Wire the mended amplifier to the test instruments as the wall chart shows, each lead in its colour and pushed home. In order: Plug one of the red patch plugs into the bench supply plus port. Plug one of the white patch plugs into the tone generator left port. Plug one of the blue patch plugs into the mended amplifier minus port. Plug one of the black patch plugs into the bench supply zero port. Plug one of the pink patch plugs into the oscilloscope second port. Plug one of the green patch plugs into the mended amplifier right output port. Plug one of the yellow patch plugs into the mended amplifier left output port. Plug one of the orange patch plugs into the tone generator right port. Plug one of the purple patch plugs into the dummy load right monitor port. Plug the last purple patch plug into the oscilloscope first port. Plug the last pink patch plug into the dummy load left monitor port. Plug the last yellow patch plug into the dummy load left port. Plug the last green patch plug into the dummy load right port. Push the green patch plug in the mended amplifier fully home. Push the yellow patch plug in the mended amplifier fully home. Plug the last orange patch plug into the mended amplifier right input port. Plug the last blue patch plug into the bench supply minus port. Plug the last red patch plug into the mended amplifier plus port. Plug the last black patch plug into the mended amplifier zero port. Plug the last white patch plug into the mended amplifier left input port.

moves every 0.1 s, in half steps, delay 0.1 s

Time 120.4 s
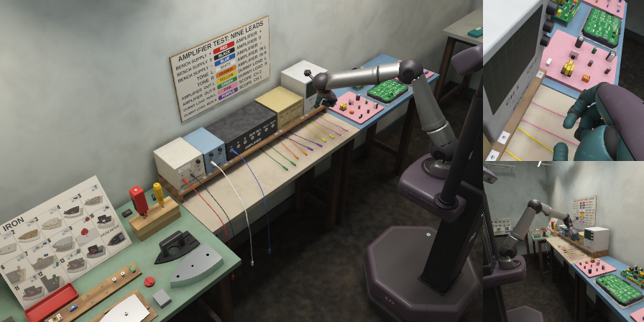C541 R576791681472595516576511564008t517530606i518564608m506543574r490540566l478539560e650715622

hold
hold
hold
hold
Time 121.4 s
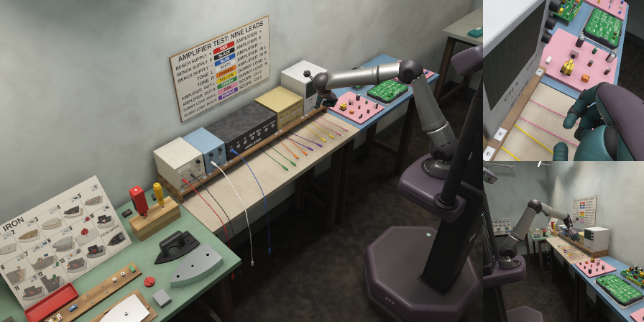C541 R577792680475596512574511566008t517530606i518564608m506543574r490540566l478539560e650716622

R517514490480478484500e498502502
R521514489476474483500e499502506
R525516489471472482500e501502506
R526516486469468482500e501504508
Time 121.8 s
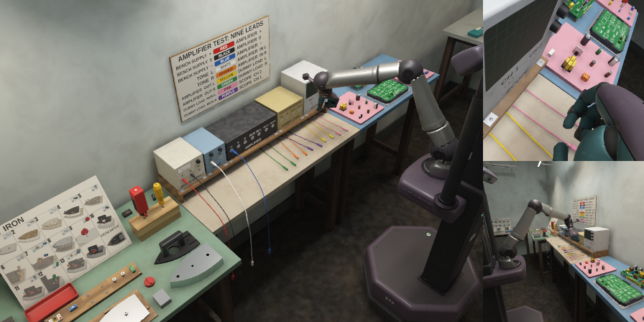C541 R579794678483598499567513573008t517530606i518564608m506543574r490540566l478539560e650716623

R528518482465462480500e501504508
R528516480463458481500e501504508
R529516478459454483500e501504510
R529514476458450485500e503504510
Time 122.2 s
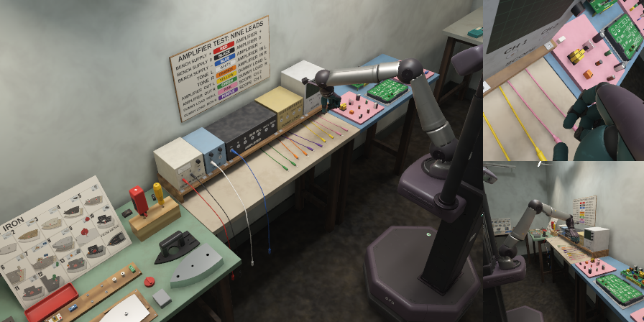C541 R584797674496598478553521582008t517530606i518564608m506543574r490540566l478539560e651716624

R531512476454446488500e503504510
R533508476452442490500e504504512
R533506476451438492500e504504512
R531502474449436497500e504504512
